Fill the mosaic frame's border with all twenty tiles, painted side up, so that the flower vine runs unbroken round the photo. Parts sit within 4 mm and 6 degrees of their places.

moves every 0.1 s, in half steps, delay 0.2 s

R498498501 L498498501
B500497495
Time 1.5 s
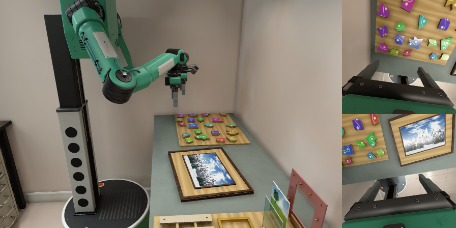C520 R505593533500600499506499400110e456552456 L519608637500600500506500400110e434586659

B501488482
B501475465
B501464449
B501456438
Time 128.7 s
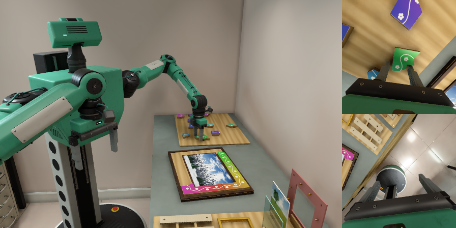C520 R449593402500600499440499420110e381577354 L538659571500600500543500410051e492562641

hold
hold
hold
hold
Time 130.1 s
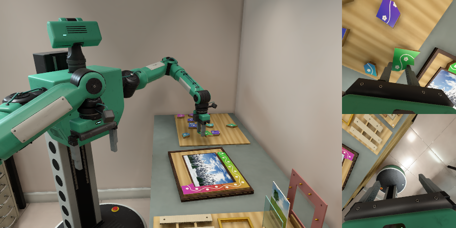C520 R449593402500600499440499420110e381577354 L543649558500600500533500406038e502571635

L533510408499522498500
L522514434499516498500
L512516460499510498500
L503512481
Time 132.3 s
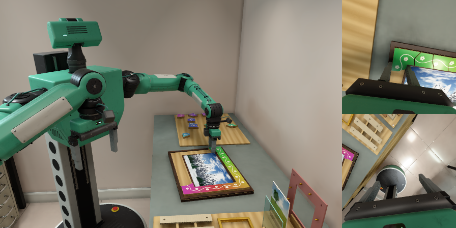C520 R449593402500600499440499420110e381577354 L553658533500600500515500401038e519587619

hold
L498498501500500500513
hold
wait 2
L497490499
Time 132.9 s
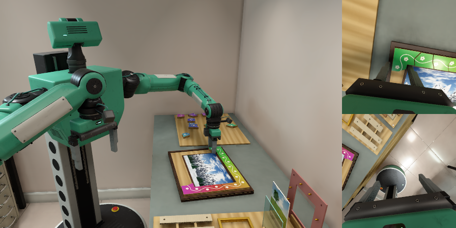C520 R449593402500600499440499420110e381577354 L553658533500600500515500401051e519587619

L497476499
L502464506
L508458518500498500500
L518460538500496500500
L533466562500492500500
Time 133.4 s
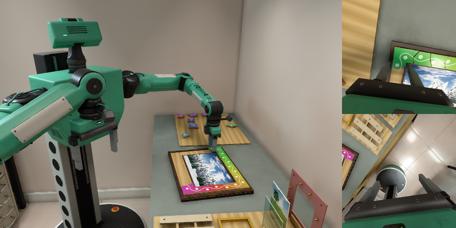C520 R449593402500600499440499420110e381577354 L553653533500600500515500401051e518585620

L544476585500490500500
L554484603500488500500
L560490612500486500500
L560494613502486499500
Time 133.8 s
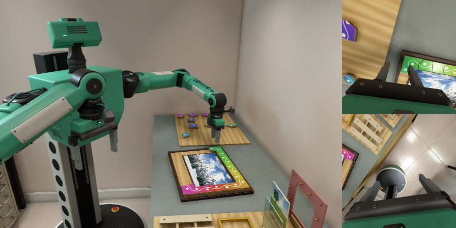C520 R449593402500600499440499420110e381578354 L561647547500600500520500402051e511579628

L560496613502486499500
L560498613500486500500
L560498613500486500500
L560498613501486497500
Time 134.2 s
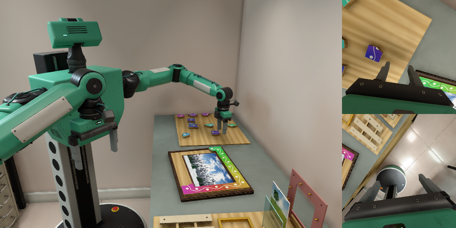C520 R449593402500600499440499420110e381578354 L576647574499600500531500405051e506574633

L560500612501486497500
L558504612502486499500
L555510605502486499500
L550516594502488499500
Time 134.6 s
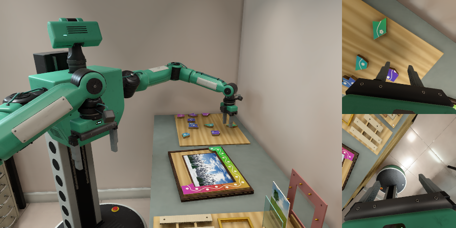C520 R449593402500600499440499420110e381578354 L587647594500600499540500408051e505573633

L540520574502490499500
L527524549
L513522525501498497500
hold
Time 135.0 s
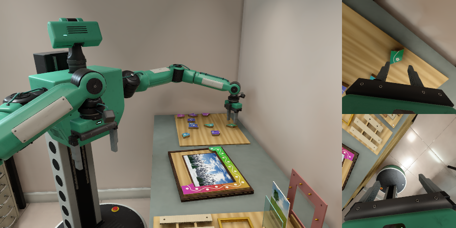C520 R449593402500600499440499420110e381578354 L597651613499600500547500412051e508577630

L498500501
hold
hold
hold
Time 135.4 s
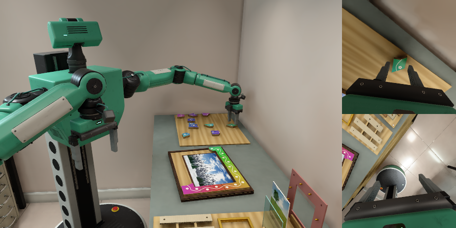C520 R449593402500600499440499420110e381578354 L599654615500600500547500412051e509577630

hold
hold
L497496497
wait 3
L500508500
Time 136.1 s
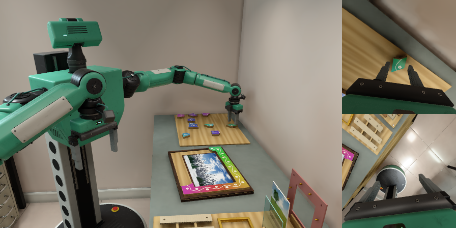C520 R449593402500600499440499420110e381578354 L599654614500600500547500412051e509577630

L502518499
L499524498
L497522499500500500500
hold
hold
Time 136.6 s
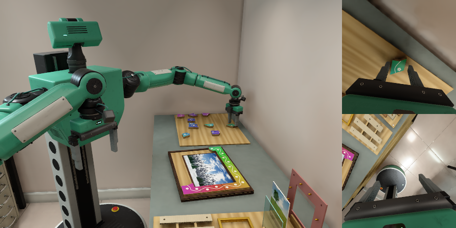C520 R449593402500600499440499420110e381578354 L599658614500600500547500412051e510579629

hold
L498498501500500500477
L498498501
hold
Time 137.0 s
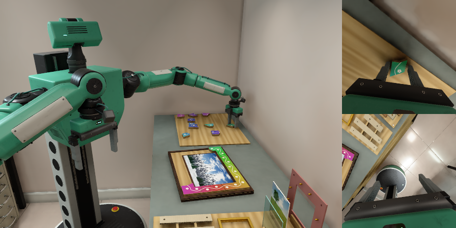C520 R449593402500600499440499420110e381578354 L599659614500600500547500412050e510579629

hold
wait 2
L497482499
L497466497
L491456489500502500500
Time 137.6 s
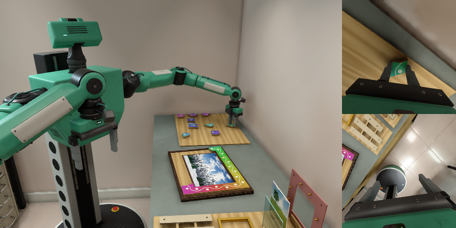C520 R449593402500600499440499420110e381578354 L599658614500600500547500412038e510579629

L481458475500504500500
L465464447500506500500
L451472423500508500500
L436480403500512500500
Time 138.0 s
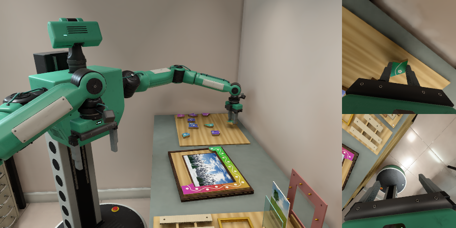C520 R449593402500600499440499420110e381578354 L595651609500600500545500411038e507575632

L428488391498514501500
L426494386498514501500
L424496385498514501500
L424498385498514501500
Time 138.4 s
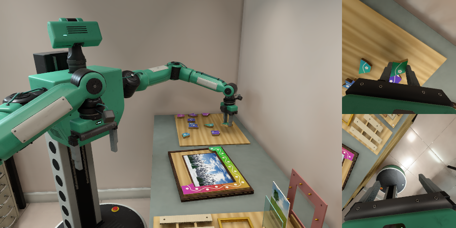C520 R449593402500600499440499420110e381578354 L582648587500600500537500407038e504571634

L424498385498514501500
L425500384501512502500
L425500384500512500500
L425502384498514501500
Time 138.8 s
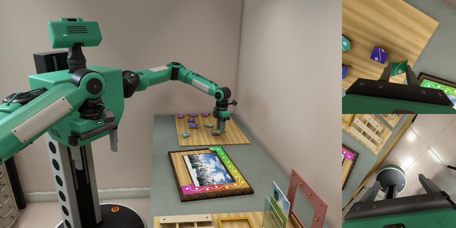C520 R449593402500600499440499420110e381578354 L566648564500600500528500404038e506574632

L424504386498514501500e543536463
L431508397500512500500e544538455
L443510411500510500500e543532454
L457516438499508503500e532528463
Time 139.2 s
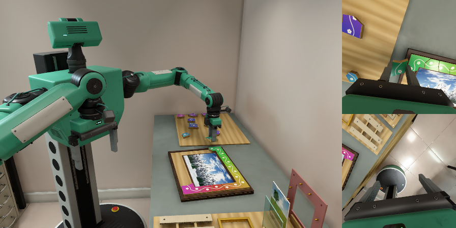C520 R449593402500600499440499420110e381578354 L550649539501600500518500402038e514581625

L472516460498506501500e520524474
L486512482e510512487
Le505508491
hold
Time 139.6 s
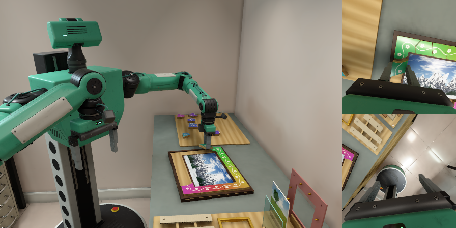C520 R449593402500600499440499420110e381577354 L545653531500600500514500401038e518585620

hold
L498498501
hold
hold
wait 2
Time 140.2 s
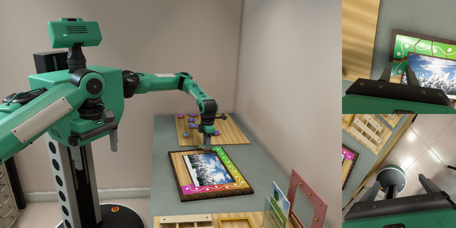C520 R449593402500600499440499420110e381577354 L545653531500600500514500401038e518586620

L499498503
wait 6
L497506499
L497514499500498500500
L498518501
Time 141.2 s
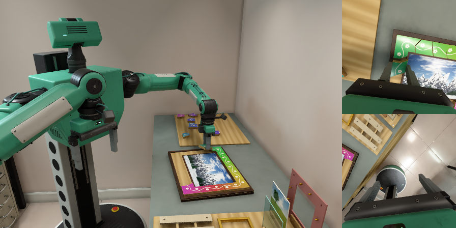C520 R449593402500600499440499420110e381577354 L545653531500600500514500401038e518586620

L501516502
L503514501
L503512501
L500508500
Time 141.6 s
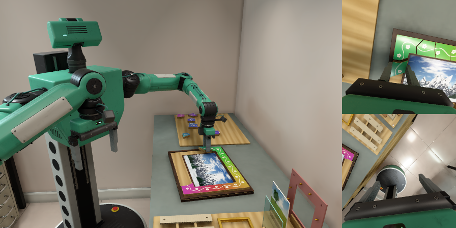C520 R449593402500600499440499420110e381577354 L545657531500600500515500401038e518587620

L498502501
hold
L498500501500500500500
hold
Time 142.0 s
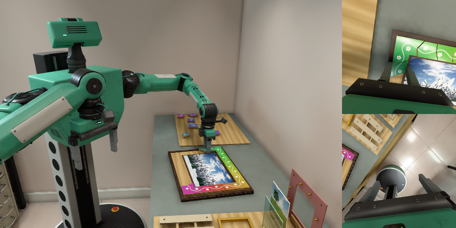C520 R449593402500600499440499420110e381577354 L546658531500600500515500401038e518587619

hold
L498500501500500500513
hold
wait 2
L497490499
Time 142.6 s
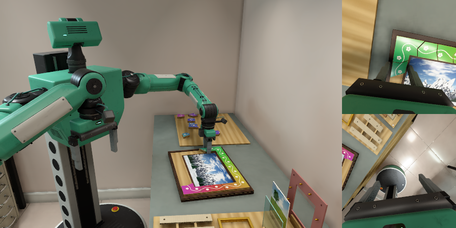C520 R449593402500600499440499420110e381577354 L546658532500600500515500401051e518587619

L497476499
L499464507
L502458521
L509460546
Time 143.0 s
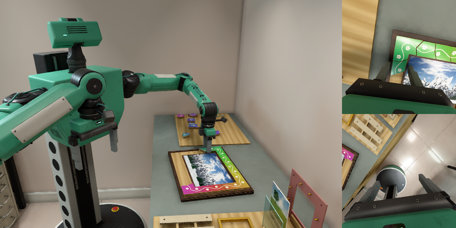C520 R449593402500600499440499420110e381577354 L546654532500600500515500401051e518586620

L512466575500498500500
L516476602500496500500
L520484622500496500500
L524490631
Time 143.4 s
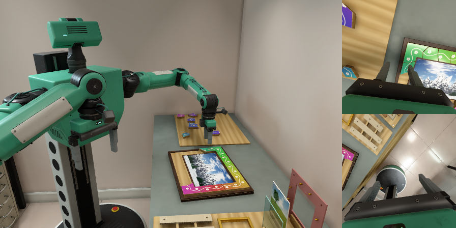C520 R449593402500600499440499420110e381577354 L549648546500600500517500401051e509577629

L526494634500496500500e431442546
L524498635e434452539
L524498635500496500500
L523500633502496499500
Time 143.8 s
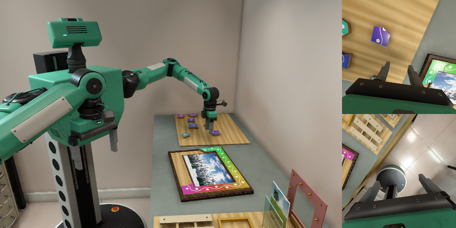C520 R449593402500600499440499420110e381578354 L554647573499600499519500402051e494565640

L523504633502496499500
L523510627
L520514615500498500500
L514520590502498499500
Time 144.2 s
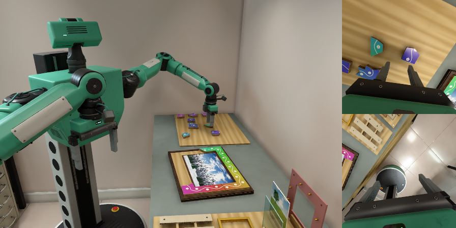C520 R449593402500600499440499420110e381578354 L560648601499600500521500402051e485557644

L508526560502498499500
L502522532
L500510511
hold
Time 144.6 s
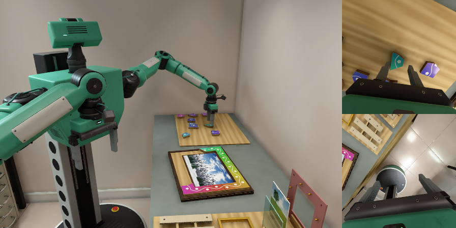C520 R449593402500600499440499420110e381578354 L562653615499600500522500403051e484556644

hold
hold
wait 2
L497508499
L497518497
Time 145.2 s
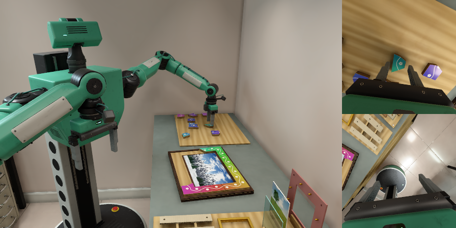C520 R449593402500600499440499420110e381578354 L563654615500600500522500403051e484556644

L497524497
L497520499
L498512501
hold
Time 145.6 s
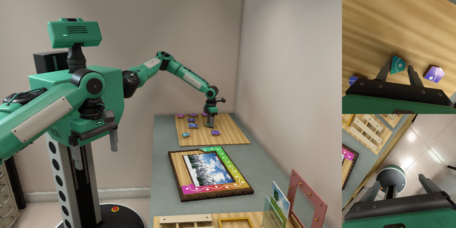C520 R449593402500600499440499420110e381578354 L563658615500600500522500403051e486558643

hold
L497496499499498498477
hold
L498496501500500500500
